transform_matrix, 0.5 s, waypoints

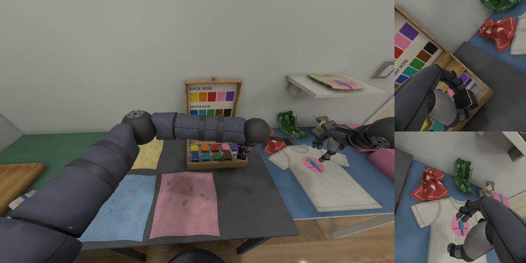R 498 -431 972, 0 0 -100, 96 -29 0, 51, tips 14 14 124, 24 80 125, 6 81 125, -9 40 66, -22 39 59. L 506 -151 942, 0 0 -100, -99 14 0, 31, tips 15 -24 124, 24 -70 125, 6 -70 125, -10 -43 56, -22 -42 51. Base. Head 5 42. Camera 134 7 1370, 74 7 -67, 9 -100 0
right matrix: 0.289 0.957 0.002 0.498 0.957 -0.289 -0.004 -0.431 -0.003 0.003 -1.000 0.972; gripper: 0.051; thumb: 0.014 0.014 0.124; index: 0.024 0.080 0.125; middle: 0.006 0.081 0.125; ring: -0.009 0.040 0.066; little: -0.022 0.039 0.059
left matrix: -0.139 -0.990 -0.003 0.506 -0.990 0.139 0.000 -0.151 0.000 0.003 -1.000 0.942; gripper: 0.031; thumb: 0.015 -0.024 0.124; index: 0.024 -0.070 0.125; middle: 0.006 -0.070 0.125; ring: -0.010 -0.043 0.056; little: -0.022 -0.042 0.051
base: 0.000 0.000 0.000
head: 0.088 0.731

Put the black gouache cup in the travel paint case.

right matrix: 0.289 0.957 0.003 0.498 0.957 -0.289 -0.003 -0.431 -0.002 0.003 -1.000 0.972; gripper: 0.052; thumb: 0.015 0.014 0.124; middle: 0.006 0.080 0.125; little: -0.021 0.039 0.059
left matrix: 0.133 -0.991 0.001 0.554 -0.991 -0.133 0.002 -0.160 -0.002 -0.001 -1.000 0.924; gripper: 0.016; thumb: 0.016 -0.035 0.121; index: 0.023 -0.064 0.124; middle: 0.006 -0.065 0.124; little: -0.021 -0.041 0.051
head: 0.090 0.732
